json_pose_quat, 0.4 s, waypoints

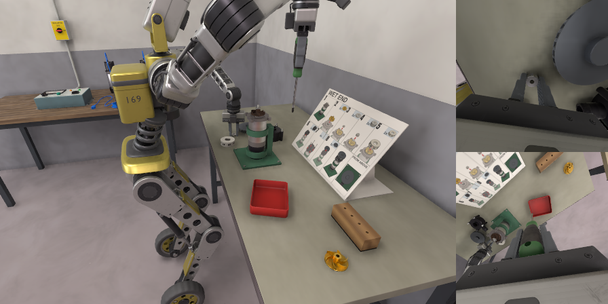R 373 -314 449, -1 0 -100, -49 -87 1, 32. L 369 194 13, 0 0 -100, 91 -42 0, 23. Base. Camera -27 -910 565, 27 83 -49, 95 -32 -2
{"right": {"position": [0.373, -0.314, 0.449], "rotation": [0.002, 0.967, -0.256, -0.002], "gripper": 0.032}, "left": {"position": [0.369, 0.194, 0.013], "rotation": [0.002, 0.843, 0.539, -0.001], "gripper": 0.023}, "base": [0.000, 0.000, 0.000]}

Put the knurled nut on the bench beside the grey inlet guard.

{"right": {"position": [0.374, -0.314, 0.449], "rotation": [0.001, 0.967, -0.254, -0.002], "gripper": 0.023}, "left": {"position": [0.370, 0.194, 0.013], "rotation": [0.002, 0.842, 0.539, -0.001], "gripper": 0.038}}
